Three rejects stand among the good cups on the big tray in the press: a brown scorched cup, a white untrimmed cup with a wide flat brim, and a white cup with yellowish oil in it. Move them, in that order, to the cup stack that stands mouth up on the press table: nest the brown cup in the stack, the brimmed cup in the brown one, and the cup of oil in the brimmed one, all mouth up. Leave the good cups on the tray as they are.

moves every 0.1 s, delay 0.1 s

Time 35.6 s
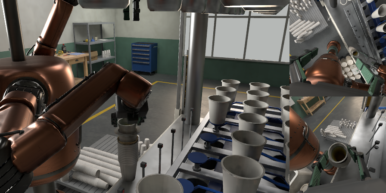C519 R487594449486567573598501519076e435569339 L488507512500600500531500405138e415476550

hold
hold
hold
R499500500500500500516
hold
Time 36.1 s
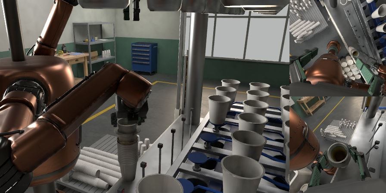C519 R487594449486567573598501519076e435569339 L488507512500600500531500405138e415476550

hold
hold
hold
hold
hold
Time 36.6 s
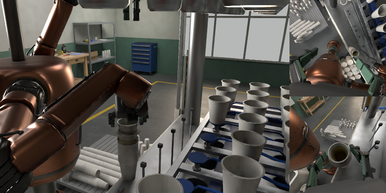C519 R487594449486567573598501519092e435569339 L488507512500600500531500405138e415476550

hold
R500491499500500500518
R500480496
R502464492
R502452488
